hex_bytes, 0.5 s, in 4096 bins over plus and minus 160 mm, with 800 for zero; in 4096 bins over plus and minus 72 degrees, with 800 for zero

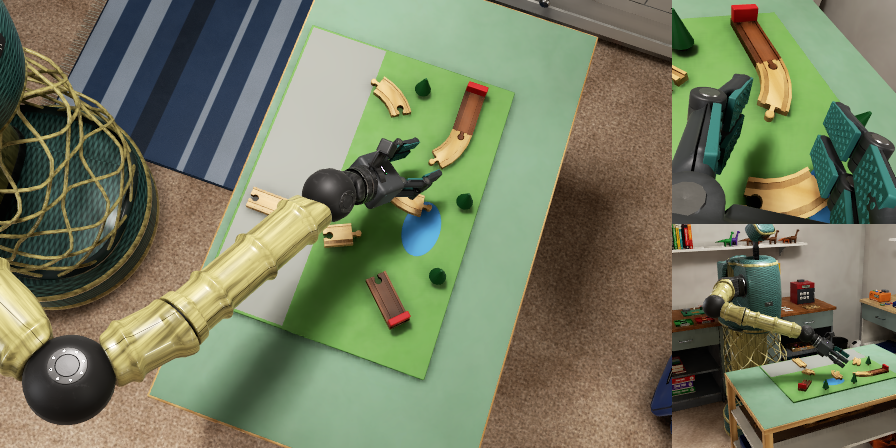R 197 1320 518, 70 55 45, 54 0 -84, 60. Camera 1409, 4 96 29, 100 -4 0

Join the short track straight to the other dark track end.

4AB8992CF6527FA91677B
